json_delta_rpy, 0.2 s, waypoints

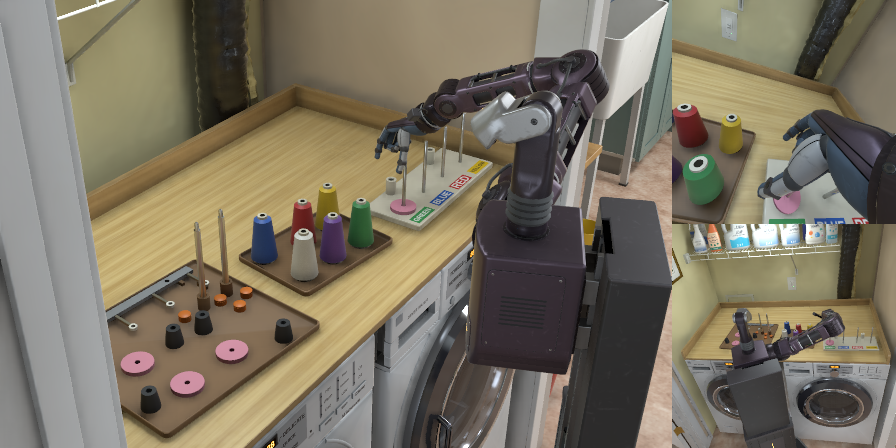R 324 -511 157, 27 25 -93, 70 -71 1, 44, tips 13 0 105, 13 76 106, 5 37 61, -8 34 55, -18 33 50. Base. Camera 107 1213 1054, 16 -84 -52, -98 -19 0

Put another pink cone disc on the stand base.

{"arm": {"position": {"x": 34.3, "y": 53.7, "z": -5.2}, "rotation": {"roll": 0.1, "pitch": 0.0, "yaw": 8.5}, "grip": 0.52, "thumb": {"thumb_x": 0.0, "thumb_y": 4.0, "thumb_z": 0.0}, "index": {"index_x": 0.0, "index_y": -2.0, "index_z": 0.0}, "middle": {"middle_x": 0.0, "middle_y": 0.0, "middle_z": 1.4}, "ring": {"ring_x": -1.0, "ring_y": -0.2, "ring_z": 0.4}, "little": {"little_x": 1.0, "little_y": 0.0, "little_z": 0.4}}, "base": {"forward": -0.1, "left": 0.0, "turn_left": 0.0}}
